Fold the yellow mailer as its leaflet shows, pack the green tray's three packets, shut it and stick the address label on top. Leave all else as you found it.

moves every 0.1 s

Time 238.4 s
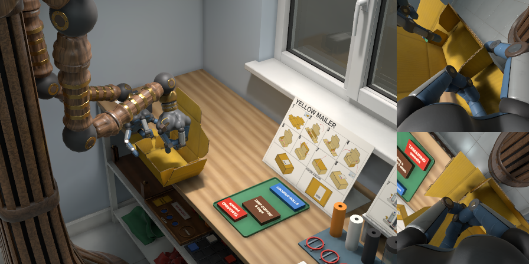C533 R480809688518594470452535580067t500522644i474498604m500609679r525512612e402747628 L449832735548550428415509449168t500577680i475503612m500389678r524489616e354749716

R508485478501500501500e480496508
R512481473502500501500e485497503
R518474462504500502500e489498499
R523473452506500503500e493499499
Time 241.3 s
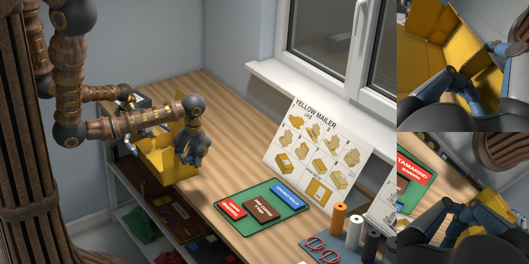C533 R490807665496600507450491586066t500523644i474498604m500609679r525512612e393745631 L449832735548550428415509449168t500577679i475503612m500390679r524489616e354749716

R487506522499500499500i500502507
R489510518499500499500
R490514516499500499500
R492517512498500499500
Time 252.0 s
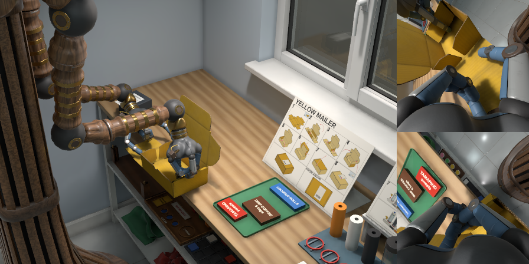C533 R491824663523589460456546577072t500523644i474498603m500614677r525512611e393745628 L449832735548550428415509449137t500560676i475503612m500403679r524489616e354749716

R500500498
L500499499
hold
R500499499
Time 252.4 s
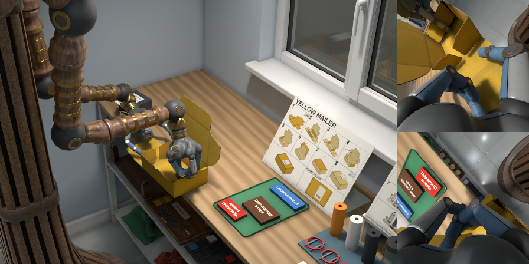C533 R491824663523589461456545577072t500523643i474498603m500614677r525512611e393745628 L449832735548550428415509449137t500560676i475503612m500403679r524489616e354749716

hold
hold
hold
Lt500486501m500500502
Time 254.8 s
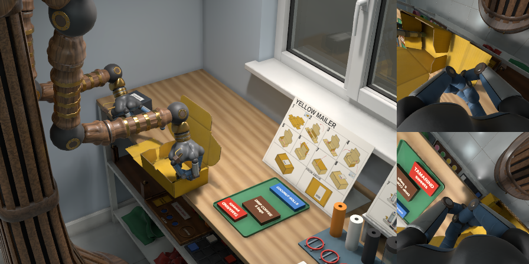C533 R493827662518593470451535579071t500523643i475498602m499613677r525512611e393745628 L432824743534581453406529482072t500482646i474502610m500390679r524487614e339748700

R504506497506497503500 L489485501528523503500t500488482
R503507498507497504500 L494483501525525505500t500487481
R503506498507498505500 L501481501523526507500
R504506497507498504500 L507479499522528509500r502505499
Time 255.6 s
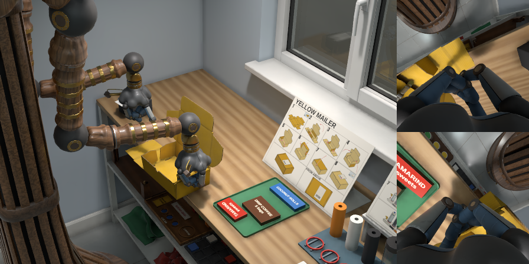C533 R495833662507599490442513581069t500523644i475498602m500611678r525512611e396746627 L434808743494600507425491565071t500481646i475501610m500390679r524487614e340748706

R501505498506500504500 L526489472522519520500
R501504498505500503500 L527498468521515521500
R500504498504500502500 L519514477516508515500
R499504499503500502500 L508528490510503509500t500488479
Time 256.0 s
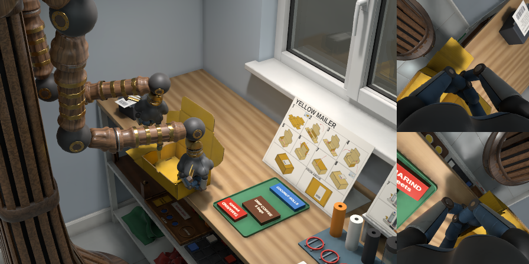C533 R496835661502600497442504581068t500523643i475498602m500611678r525512611e398747627 L444808733472588539448452571071t500481647i474501609m500390679r524487614e360749712

R498502499502500502500 L500531497505501504500
R498501499502500501500 L498525499503500502500t500487479
Re502500503 L498514500
R499500500
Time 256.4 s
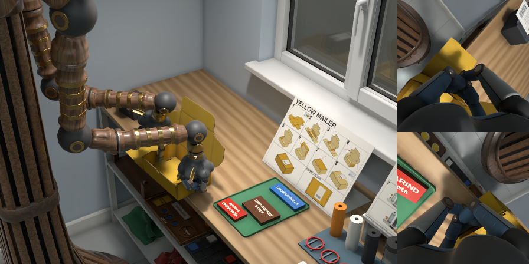C533 R495836661500600500442500581068t500523643i475498602m500611678r525512611e398747627 L444818732468583545452445568070t500480646i474501609m500390679r524487614e364748713

R500500500500500500500 Lt500488479
hold
hold
R499499500
Ri500502508
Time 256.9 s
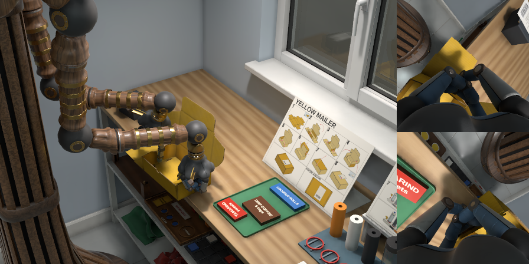C533 R495836661500600500442500581068t500523643i475498602m500611678r525512611e399747627 L444818732468584544451445568070t500480646i474501609m500390679r524487614e364748712

L498500501
R499499501
hold
Lt500488480
Lt500487480r501505499
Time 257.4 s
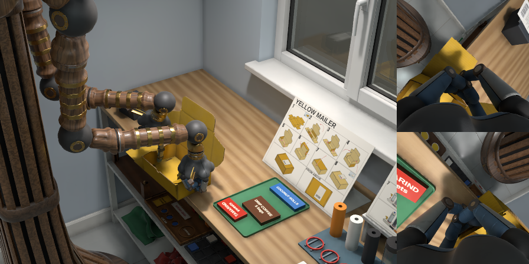C533 R495836661500600500442500581068t500523643i475498602m500611678r525512611e399747627 L444819733468584544451445568070t500480645i474501609m500390679r525487614e364748712

L501500497
L505502492500498500500
L506506490500497500500
L504510493500498500500t500488478
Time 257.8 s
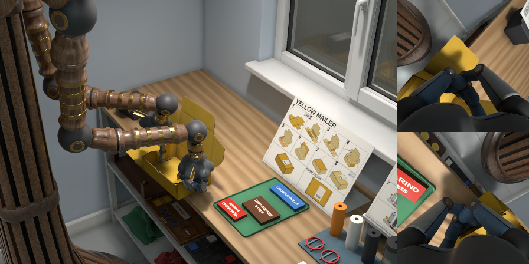C533 R495836662500600500442500581068t500523643i475498602m500611678r525512611e399747627 L446820730467584544450445567070t500480647i474501608m500390679r524487614e367748713

L501512497
L499512499t500487478
L497515500t500487479m500498498
L496519501m499492496
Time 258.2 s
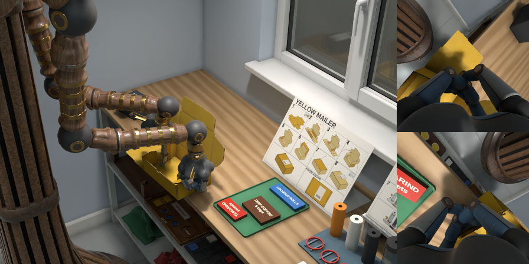C533 R495836661500600500442500581068t500523644i475498602m500611678r525512611e399746627 L448823729469586541448448568063t500480646i474501609m501397681r524487613e368747713

R500503500502499502500 L495519502m498485494
R502508499507499505500 Lt500488478m496485495
R503513499510498508500 Lm495485495
R504515499513497509500 Lt500487479m494485495
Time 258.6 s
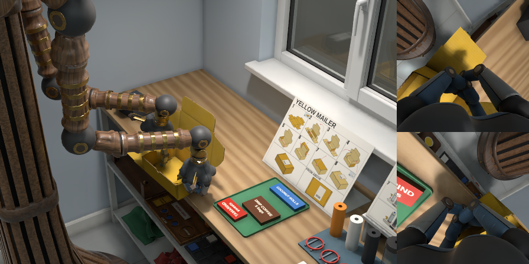C533 R496840662493599509441489580068t500523644i475498602m500611678r525512611e404747625 L448825728472588538447453570059t500480645i474501609m501401680r524488613e366748713

R505512497511498508500 L494513502m493486495
R506504494 Lm492489497
R507497492500500499500 Lt500488478m492493499
R506492493496500496500 Lt500488478m492498501
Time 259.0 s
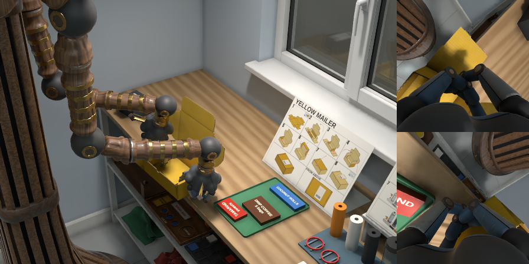C533 R498843660487598517441479578069t500523643i475498602m500612678r525512611e410748622 L448826728472588538447453571058t500480647i474501608m500402679r524487613e365748713

R506488493492500493500 Lm492502502
R506484494488500491500 Lt500488479m493505503
R505482494486500490500 Lm494506503
R504482495486500490500e484497509
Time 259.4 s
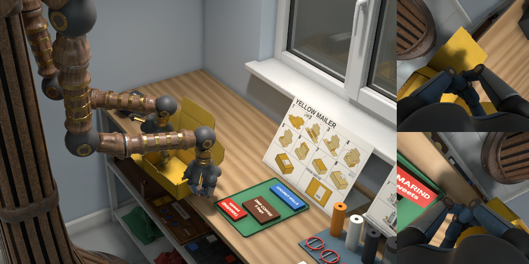C533 R501837656499600501439499579071t500523643i475498602m500614677r525512610e404748624 L448826728472588537447453571056t500480646i474501608m499404680r524488613e366748713

R503483497487500490500 Lt500488479m495506503
R503485498488500491500 Lt500488479m496506503
R502489499491500493500
L493511505t500488479m497505503
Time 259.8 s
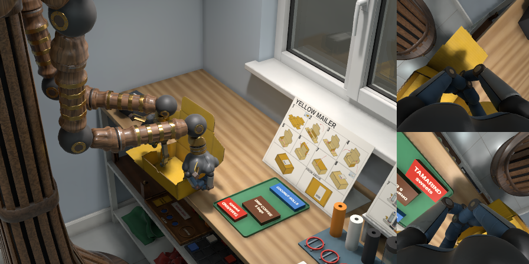C533 R503830655512598485440519578073t500523643i475498602m501615677r525512610e399747626 L448826728472589537447454571055t500480645i474501608m500405680r524488613e366748713

hold
Lm497504503
Lt500488479m497503502
R500497499497500498500 Lt500488479m496501502
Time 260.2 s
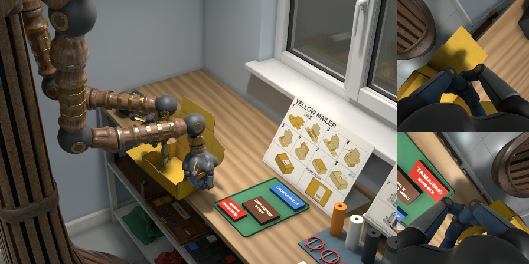C533 R503830654513598483440521577073t500523643i475498602m501616676r525512611e399747626 L448826728472589537447454571056t500480645i474502608m501405681r524488613e366748713

R501493499492500495500 Lm496499501
R502490499490501493500 Lt500488479m495497500
R503491497492501493500 Lm495495500
R504493494494500495500 Lm494493499
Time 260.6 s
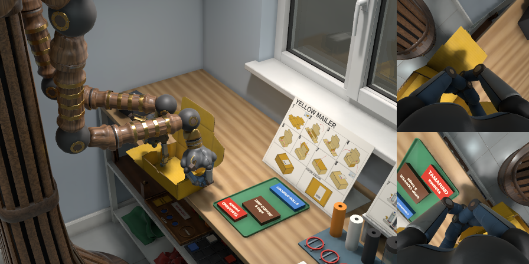C533 R504827654521594473443534574076t500523644i475498601m501618675r525512611e398747626 L448825728472589537447454571057t500480646i474502608m501403681r524488613e365748713

R505495492495500496500 Lt500488479m494493499
R506496491496501497500 Lt500488479m493492499
R507497491497501498500 Lm493492499
R508497490496500497500 Lt500488479
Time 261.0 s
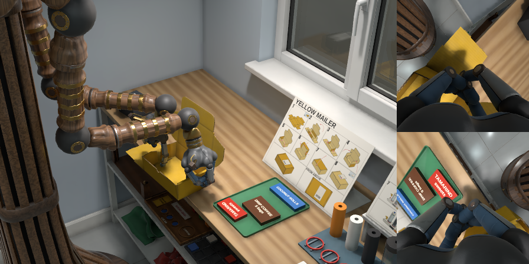C533 R506825651525591467444541572087t500523643i475498602m501630669r525512610e398747625 L448825728472589537447454571058t500480645i474502608m500402680r524488613e365748713

R508496489496500497500
R507497490497501497500
R506498492 Lt500488479
Lt500488479m494493499
hold
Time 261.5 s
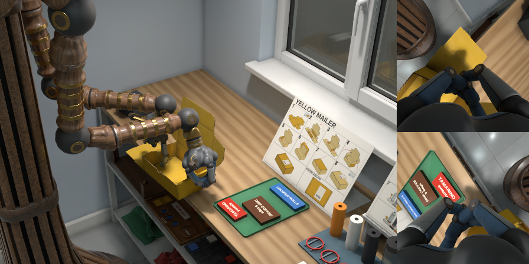C533 R507824649527590465445544571093t500523644i475498601m500636665r525512610e398747625 L448825728472589537447454571059t500480645i474502608m500401680r524488613e365748713

Lt500488479m494494499
R505500493
R507501491
R509501490498500499500 Lt500488479m495496500
R510501489 Lt500488479m495498501
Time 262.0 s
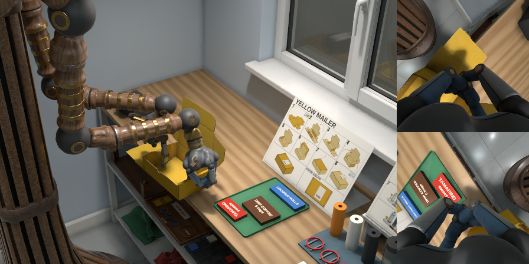C533 R508824649527590466445544571095t500523643i475498602m500638663r525512610e398747625 L448825728472589537447454571061t500480646i474502607m499399679r524488613e365748713

R509502490 Lm496501502
R507501491 Lt500488479m497503503
R506501492498500498500 Lm497506504
hold
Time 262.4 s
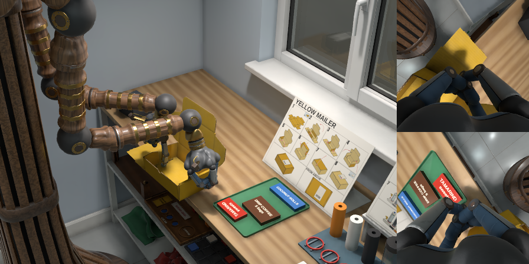C533 R509825648527590466444543571096t500523643i475498602m500639663r526512610e399747624 L448825728473589537447455571062t500480646i474502607m500398680r524488613e365748713

Lm498504503
R506502492 Lt500488479m498501502
R506505492 Lm498497500
R505507492 Lt500488479m497493498
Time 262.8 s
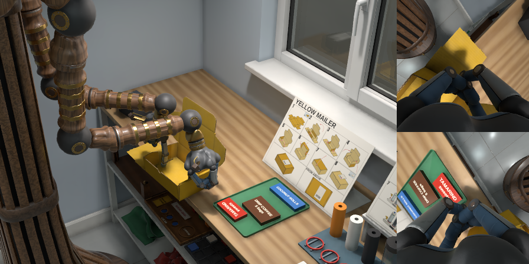C533 R509825648526591467444542571095t500523642i475498602m500638663r526512610e399747624 L448825728473589536446455571062t500479645i474502608m500398681r524488613e365748713

R505509492497501498500 Lm497488496
R506511492e503501501 Lm496485495
R506512492 Lm496485494
R505511492 Lt500488479m496485494
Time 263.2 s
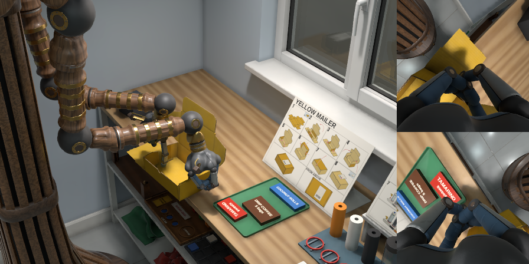C533 R509827648525592469443539572094t500523643i475498601m501637664r526512610e400747625 L448825729473589537446455571065t500480645i474502607m500395680r524488613e365748713

R505509492 Lm496485494
Lt500488479m497487495
Lm497489497
Lm497492498
Lt500510516m497494499
Lt500520522m497495500
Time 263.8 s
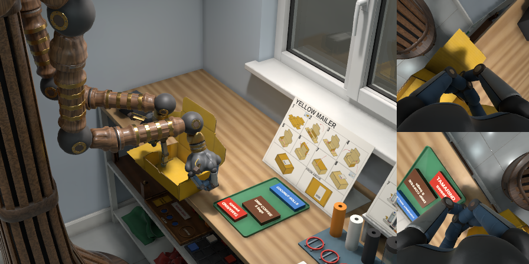C533 R509827648525592470443539572093t500523643i475498602m501636664r526512610e400747625 L448825729473589537446454571066t500481648i474502607m500395679r524488613e365748713

Lt500511507m498497500
Lt500510504m498497500
Lt500525517m498495499r502505498
Lt500525518
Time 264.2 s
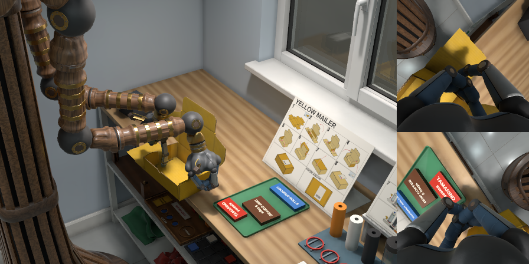C533 R509827648525592470443539572093t500523643i475498601m501636664r525512610e400747625 L448825729473589537446455571083t500499665i475503612m500396680r524488615e365748713

Ri501502508 Lt500525516
Lt500526510m498494499
Lt500526508
Lt500526506m498493498
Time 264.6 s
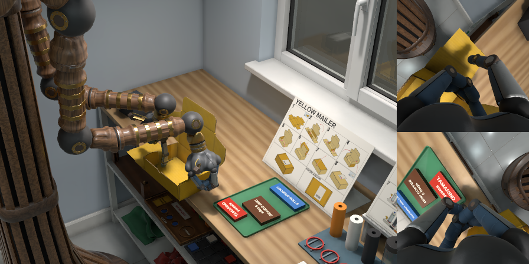C533 R509827648525592470443539572093t500523643i475498601m501636664r526512610e400747625 L448825729473589537446454571119t500535684i475503612m500396680r524489615e365748713

Lt500526504m497493498
Lt500525502m497492498
Lt500523500m497493498
R504508493 L495511501509499507500t500520498
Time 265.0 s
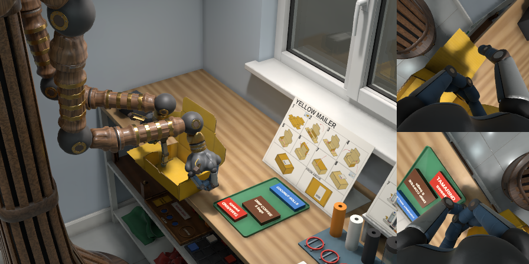C533 R509827648525592470443539572093t500523643i475498601m501636664r526512610e400747625 L448825729473589537446454571151t500566688i475503612m500396680r524489615e365748713

R502509496495501497500 L496505501508499507500t500520497m497494499
R500509498496501497500 L497499500507499506500t500520496m497496499
R498508500496501497500 L499494499506499505500t500519495m498498500
R495507502497501498500 L500490499504500503500t500519494m501500501
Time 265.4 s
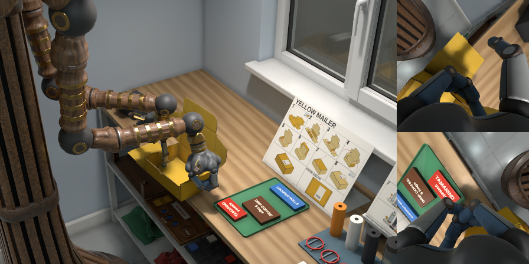C533 R509828650523593472443537573084t500523642i475498601m501627670r526512610e400747625 L447824729470587538447451569181t500591684i475503612m497391678r524489615e366748713

R494508503497501499500 L501487499502500501500t500514495m502499501
R494507502 L499483500500500500500m502499500
L498478501498500498500t500503499
R497507500 L493472504495499496500m501501500
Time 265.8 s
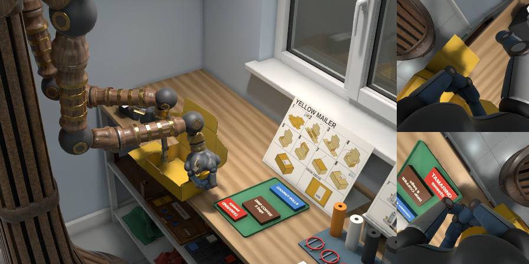C533 R508828651521594473443534574075t500523642i475498601m500618675r526512610e400747625 L448816729471588538446453570195t500605679i475503612m499390679r524489615e364748713

R498507499 L488466509491497492500
L480473517487492487500t500502500
L470492526483486482500t500505499
L467508527481480481500
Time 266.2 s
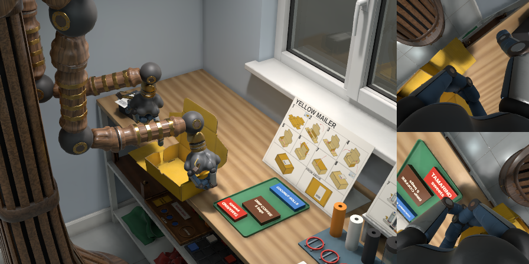C533 R508828651521594473442534574074t500523643i475498601m500617675r526512610e400747625 L440806735486598517431478569195t500607679i475503612m500390679r524489615e347749709

L471516521480475483500
L478520512481473486500
L483522505481472488500t500501500
L489521500480472489500
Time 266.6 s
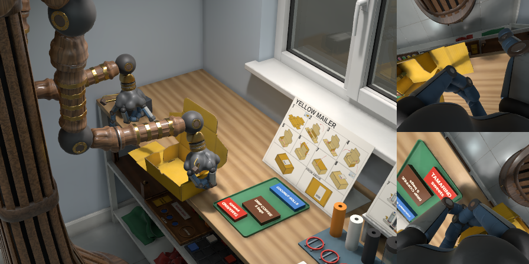C533 R507828651521594473443534574074t500523643i475498601m500617676r526512610e400747625 L430815740509599486408514537195t500610678i475503612m500390679r524489615e333747700

L494521497479472490500
L500519494478473492500
L507518491476474494500
L515517489473477495500
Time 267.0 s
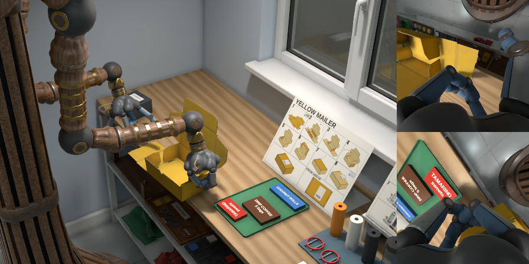C533 R507828651521594473443534574074t500524643i475498601m500617676r526512610e400747625 L431823737532587462405530489195t500611678i475503612m500390679r524489615e332746695

L521515487471479496500
L525513487470482498500
L527510487471484499500
Ri500502508 L524507489475487499500
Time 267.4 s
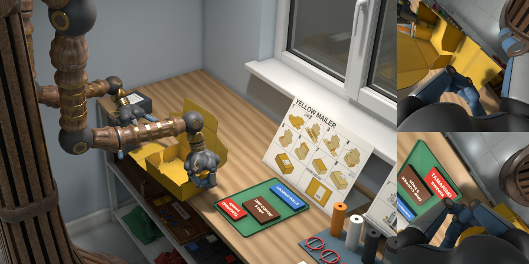C533 R508828651521594473442534574074t500524642i475498601m500617676r526512610e400747625 L443828731549563440415519450195t500611678i475503612m500390679r524489615e341748702

L518505492481490499500
L511502495489494499500
L504500497496498499500
hold
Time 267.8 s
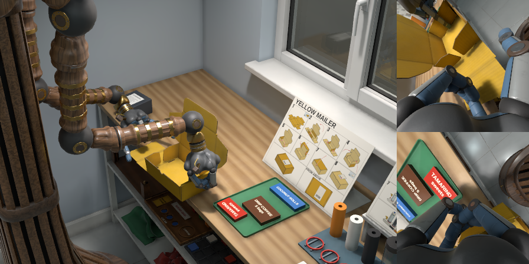C533 R507828651521594473442534574074t500524642i475498601m500617676r526512610e400747625 L448829729557550435421509439195t500611678i475503612m500390679r524489615e345749706

hold
hold
hold
L501501498
hold
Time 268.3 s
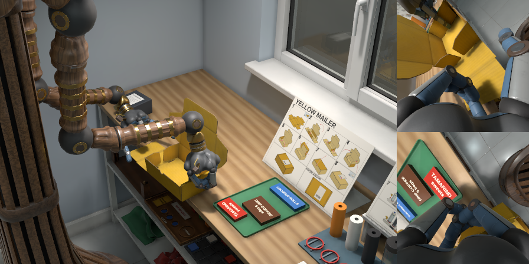C533 R507828651521594473443534574073t500524642i475498601m500617676r526512610e400747625 L448829729557550435421510439195t500611678i475503612m500390679r524489615e345749706

hold
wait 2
L505501491
L511503484
L514505479
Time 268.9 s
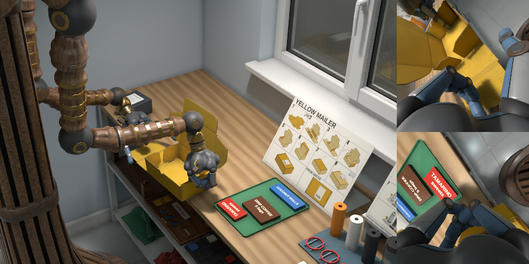C533 R507828651521594473443534574073t500524642i475498601m500617676r526512610e400747625 L451830726556550434421509439195t500611678i475503612m500390679r524489615e345749705

L515505478
L515504477
L514503479500499500500
L511501481
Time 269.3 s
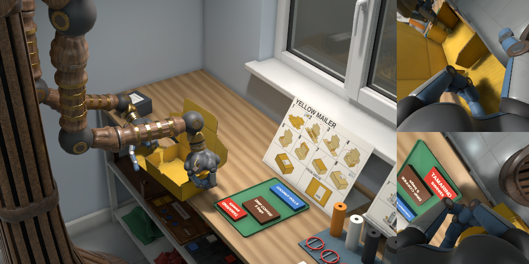C533 R507828651521594473442534574073t500524642i475498601m500617676r526512610e400747625 L458832716557550435421509439195t500611678i475503612m500390679r524489615e346749705

L509500482
L505499484
L501499487
L499499492
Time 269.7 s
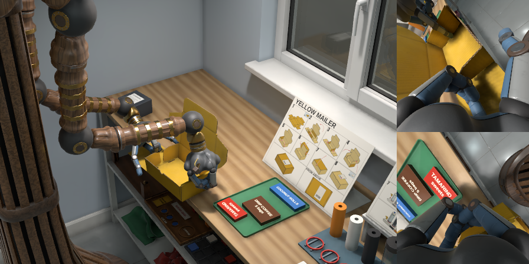C533 R508828651521594473442534574074t500523643i475498600m500617676r526512610e400747625 L460832710557550435422509439195t500611678i475503612m499389678r524489615e344748703

hold
L499500498m503505501
L499500499500501500500m504506502
Lm505507502
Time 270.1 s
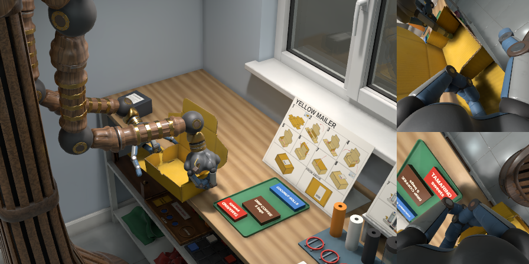C533 R508828651521594473442534574072t500523643i475498601m501615676r526512610e400747625 L460832709557550435422509438195t500611678i475503612m500391679r524489615e344748703

Lm505506502
Lt500496501m503504502
Lt500483504m500501502
Lm497500501
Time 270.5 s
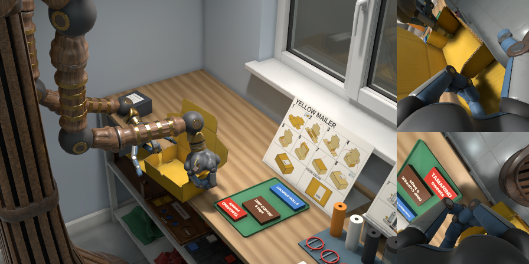C533 R508828651521594473442534574071t500524643i475498601m501615677r526512610e400747625 L460832709557550435422509439192t500605679i475503612m503393680r524489615e344748703

Lt500485502m494497500
Lt500488500m493496498
L500500499t500489499m494494497
Lt500489499m500498498
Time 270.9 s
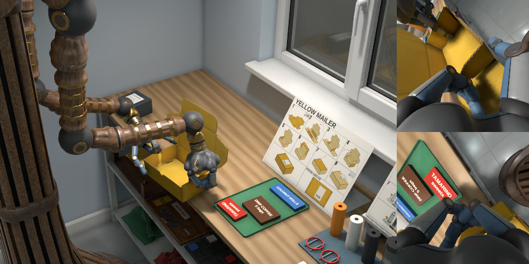C533 R508828651521594473442534574071t500524642i475498601m501615677r526512610e400747625 L460832709557550435421509439177t500586681i475503612m496389679r524489615e344748703

Lt500490498m504500499
Lt500493499m505502501
Lt500492499
hold
